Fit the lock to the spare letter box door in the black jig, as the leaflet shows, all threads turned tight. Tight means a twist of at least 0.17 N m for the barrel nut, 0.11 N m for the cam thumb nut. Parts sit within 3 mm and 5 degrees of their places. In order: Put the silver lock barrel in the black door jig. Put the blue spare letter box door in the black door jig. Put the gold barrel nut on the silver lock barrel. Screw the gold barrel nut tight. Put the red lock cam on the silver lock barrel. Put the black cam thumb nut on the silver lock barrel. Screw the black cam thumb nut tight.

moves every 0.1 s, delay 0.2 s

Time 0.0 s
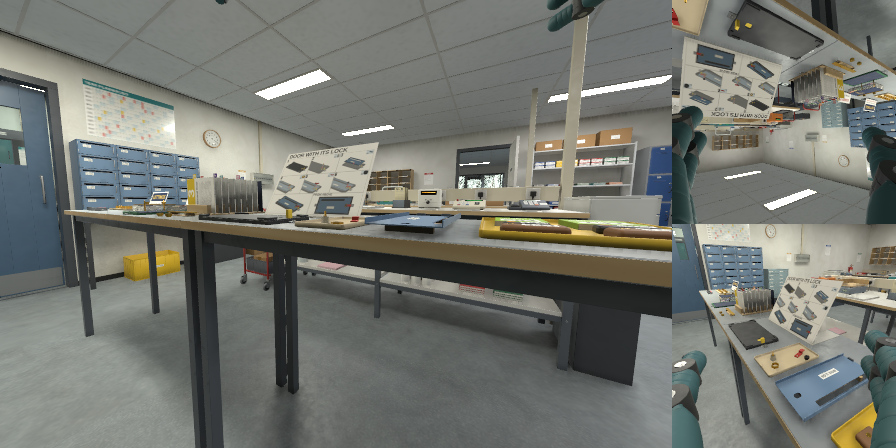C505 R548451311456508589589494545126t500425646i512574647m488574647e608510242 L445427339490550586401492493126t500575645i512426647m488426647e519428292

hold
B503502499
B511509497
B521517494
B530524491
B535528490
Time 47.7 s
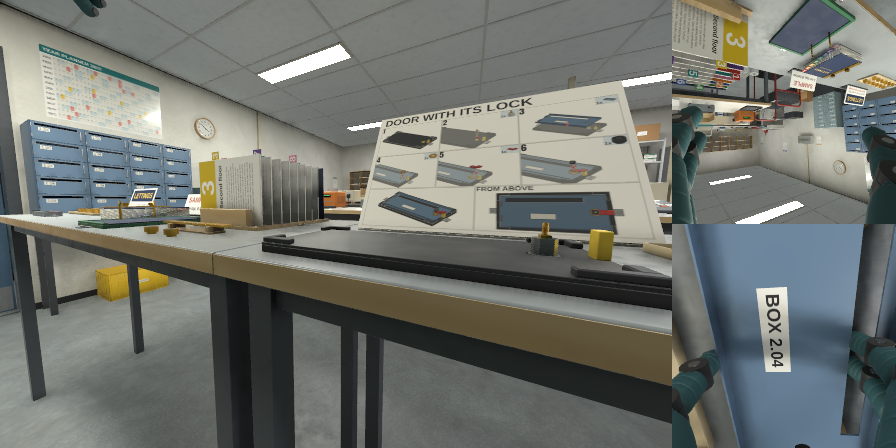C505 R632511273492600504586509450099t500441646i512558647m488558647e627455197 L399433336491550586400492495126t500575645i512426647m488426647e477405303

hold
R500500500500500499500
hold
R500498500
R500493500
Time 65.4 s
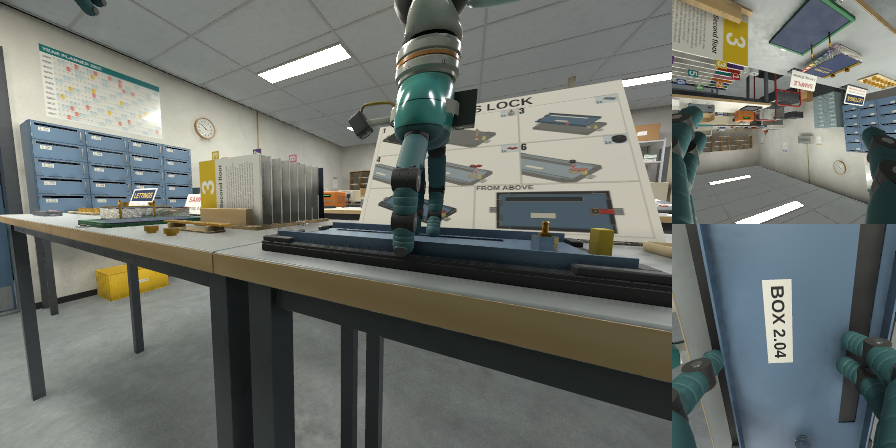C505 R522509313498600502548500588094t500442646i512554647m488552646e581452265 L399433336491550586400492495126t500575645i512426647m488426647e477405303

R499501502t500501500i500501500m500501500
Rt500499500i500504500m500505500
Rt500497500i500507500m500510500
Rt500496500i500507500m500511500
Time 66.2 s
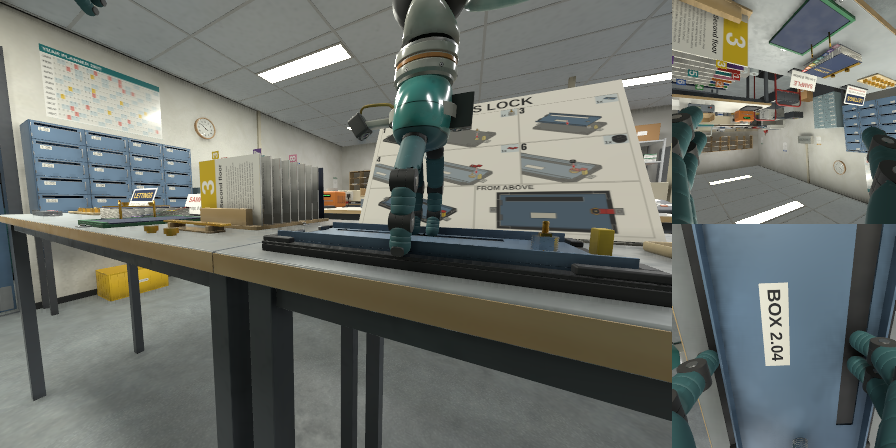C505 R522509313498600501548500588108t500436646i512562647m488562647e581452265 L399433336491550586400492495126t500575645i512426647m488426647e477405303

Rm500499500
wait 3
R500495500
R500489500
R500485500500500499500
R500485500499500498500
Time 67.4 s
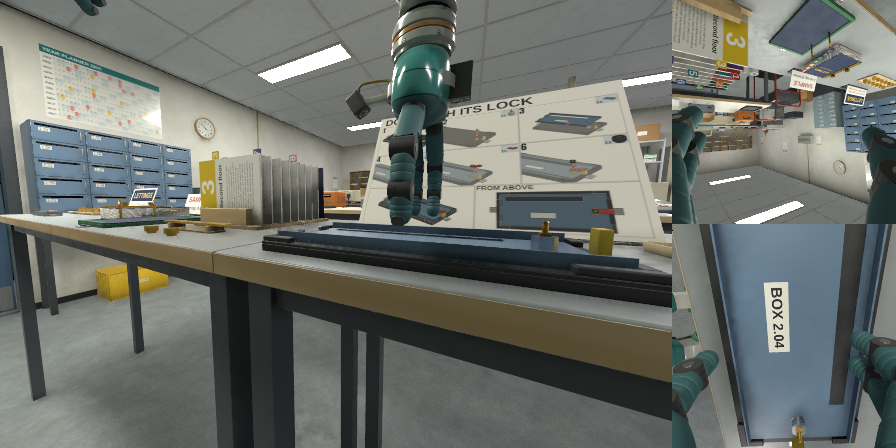C505 R522502313499600501548500588109t500436645i512562647m488562647e579448265 L399433336491550586400492495126t500575645i512426647m488426647e477405303

R500493500500500499500
hold
hold
hold
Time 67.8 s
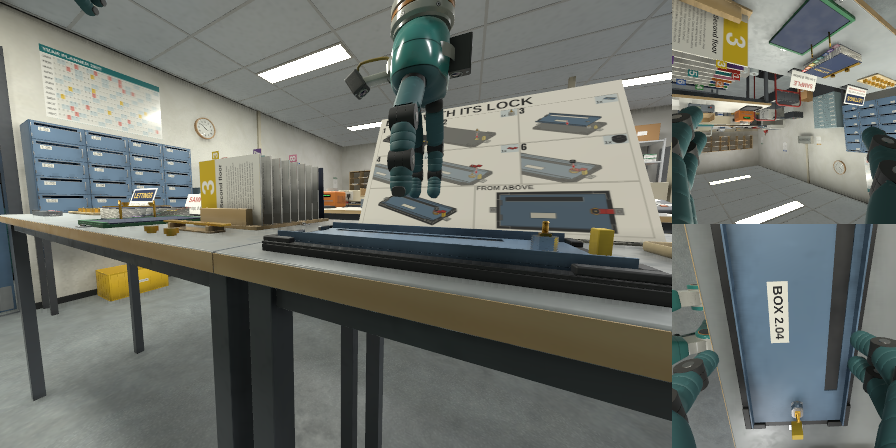C505 R522497313500600500548500588109t500436645i512562647m488562647e577446265 L399433336491550586400492495126t500575645i512426647m488426647e477405303

Ri500501500m500501500
Rt500497500i500504500m500504500
Rt500493500i500508500m500508500
Rt500494501i500509500m500509500
Rt500493500i500508500m500508500
Rt500495500
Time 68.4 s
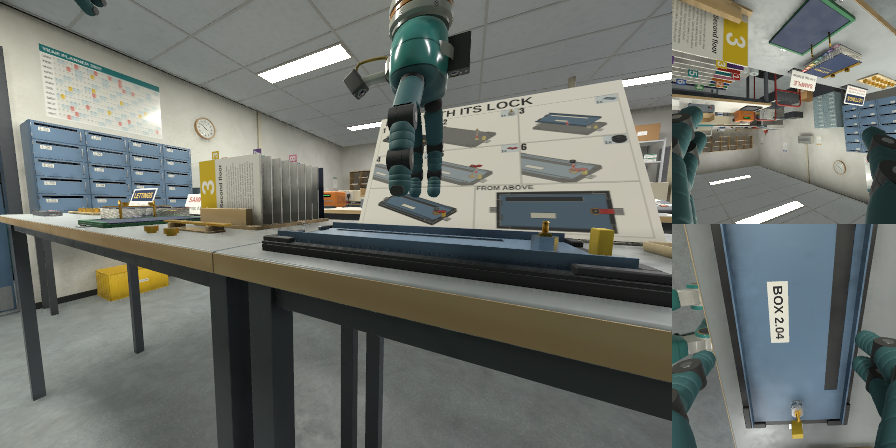C505 R522497313501600500548500588119t500431646i512568647m488568647e577446265 L399433336491550586400492495126t500575645i512426647m488426647e477405303

hold
hold
hold
R507493496501499500500t500509500i500491500m500491500
R515487491503499501500t500512500i500488500m500488500e519490488
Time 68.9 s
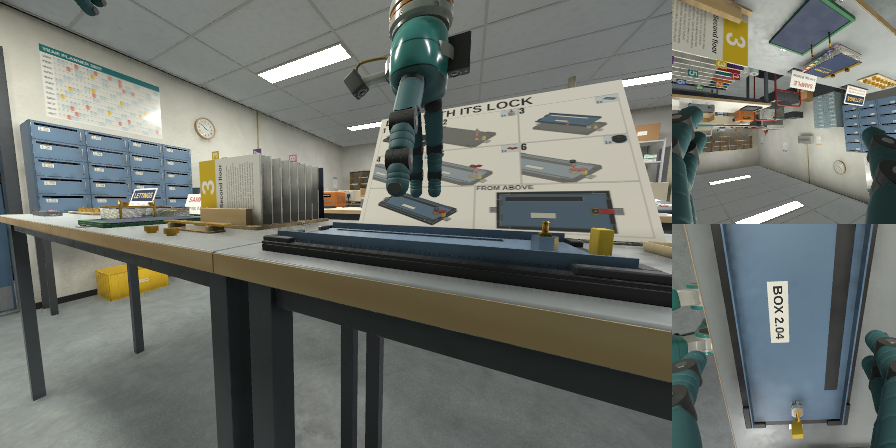C505 R522497313501600500548500588126t500425646i512574647m488574647e577446265 L399433336491550586400492495126t500575645i512426647m488426647e477405303

R526487484508497501500t500511500i500489500m500489500
R535491478513494501500t500509499i500490499m500490499
R542493473517489499500t500507500i500489500m500489500
R547493470519485496500t500506500i500489500m500489500
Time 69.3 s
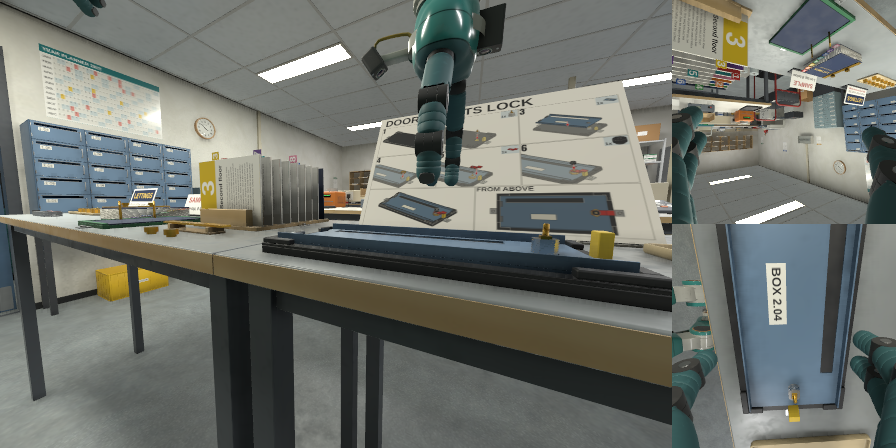C505 R528493309500600507546494589110t500436646i512563647m488563647e586443259 L399433335491550586400492495126t500575645i512426647m488426647e477405303

R549495468517483493500t500506500i500488500m500488500e550500443
R548497468512484490500t500506500i500489498m500488498
R549499469504484488500t500507500i500489494m500488494
R549501471496484489500t500508500i500488488m500488488
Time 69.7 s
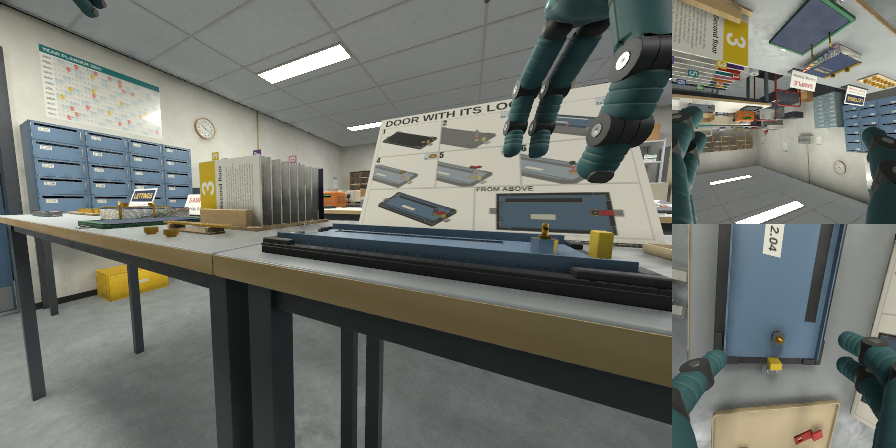C505 R548490297501594533526468591090t500444646i512551647m488551647e609443238 L399433336491550586400492495126t500575645i512426647m488426647e477405303

R550502472487484492500t500509499i500488486m500488486
R550504473480484494500t500509495i500489489m500489489
R547506475479485498500t500509491i500490494m500490494e508505477
R543509477481487502500t500509488i500491498m500491498e507506479
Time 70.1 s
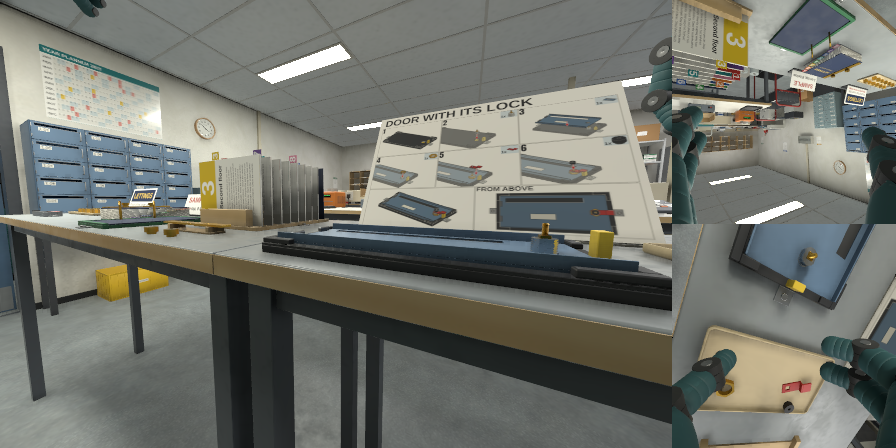C505 R570490284506595530498470595065t500452646i512535636m488534636e621446217 L399433336491550586400492495126t500575645i512426647m488426647e477405303

R536513480486491503500t500511488i500495500m500495500
R528517485491495502500t500510492i500496500m500496500
R515519492495498501500t500508496
R505518498t500506499
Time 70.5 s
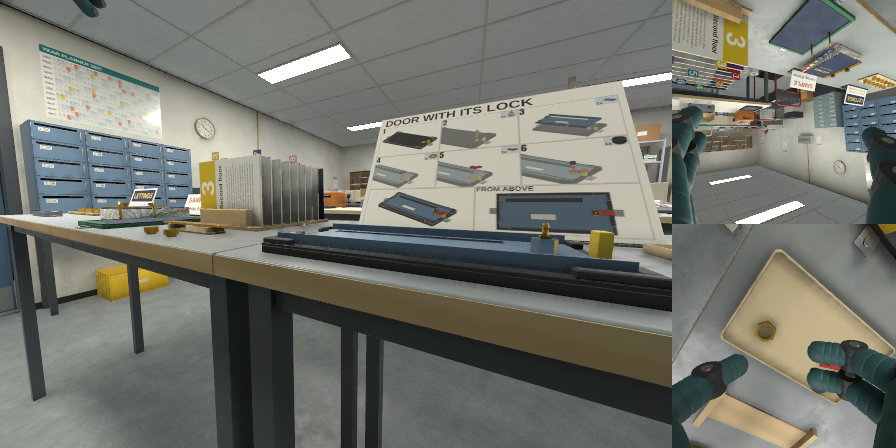C505 R588494273501600505479496598042t500465634i512524631m488524631e624449207 L399433335491550586400492495126t500575645i512426647m488426647e477405303

R501511500t500505500
Rt500504500
hold
hold
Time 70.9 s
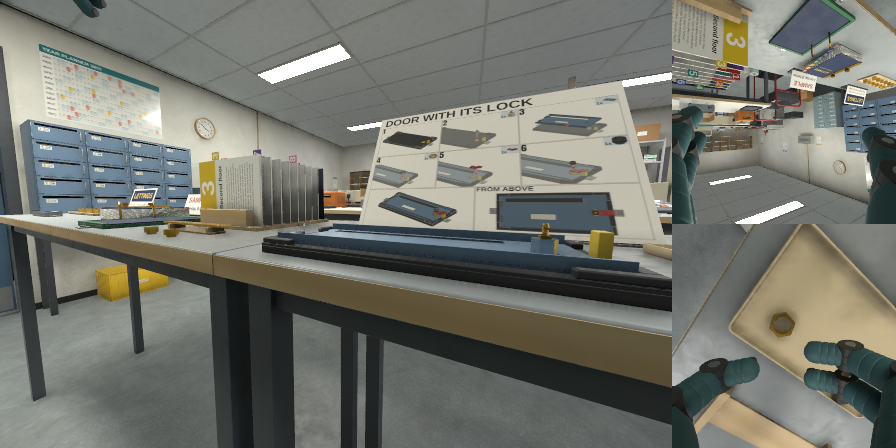C505 R592501271500600500478500597031t500474630i512522631m488522631e625453205 L399433336491550586400492495126t500575645i512426647m488426647e477405303

R497507500
R494515499
R492520498500501500500
R493521498
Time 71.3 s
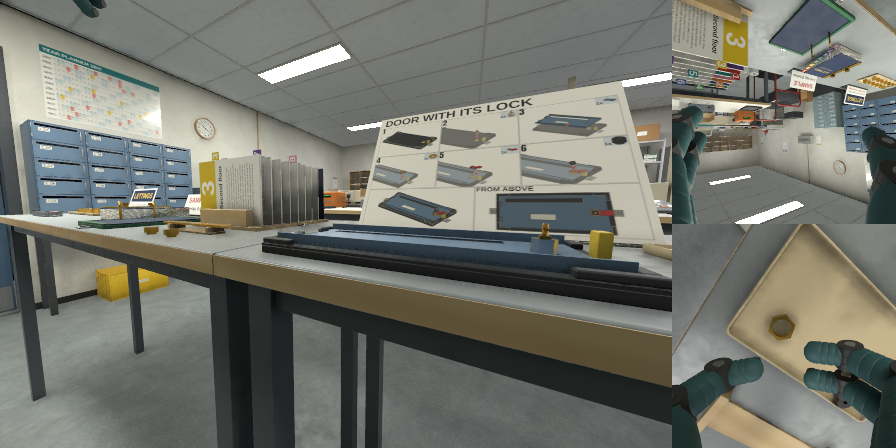C505 R591504270500600500478500598029t500476630i512522631m488522631e625453205 L399433336491550586400492495126t500575645i512426647m488426647e477405303

R495520499
R497518500
R499515500
R500511500
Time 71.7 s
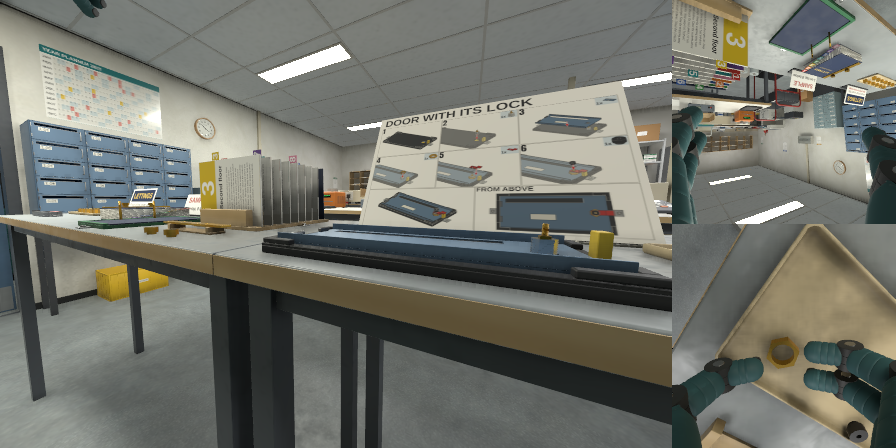C505 R589512270500600500479500598029t500476630i512522631m488522631e626456206 L399433336491550586400492495126t500575645i512426647m488426647e477405303

R500505500500501500500
hold
hold
Rt500503500i500496500m500496500
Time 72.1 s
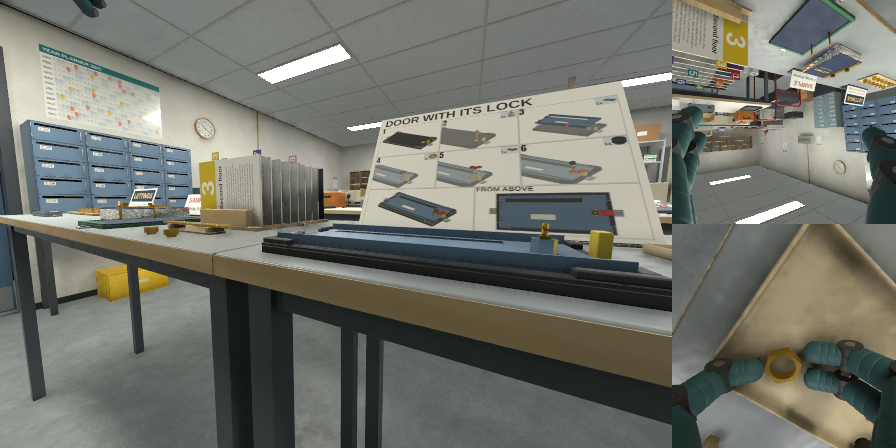C505 R589516270500600500479500598028t500476629i512522631m488522631e626458206 L399433336491550586400492495126t500575645i512426647m488426647e477405303

Rt500504500i500495500m500495500
Ri500495500m500495500
Rt500503500i500495500m500495500
Rt500498500i500495500m500499500
Ri500495500
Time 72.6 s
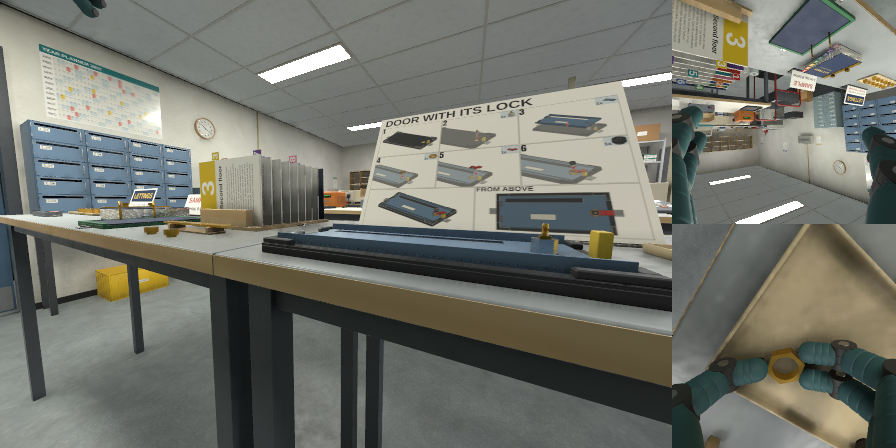C505 R589516270500600500479500598021t500480629i512518631m488518631e626458206 L399433336491550586400492495126t500575645i512426647m488426647e477405303

Ri500495500m500501500
Rt500501500i500500499m500499500
Rt500504499i500499499m500497499
Rt500505499i500499499
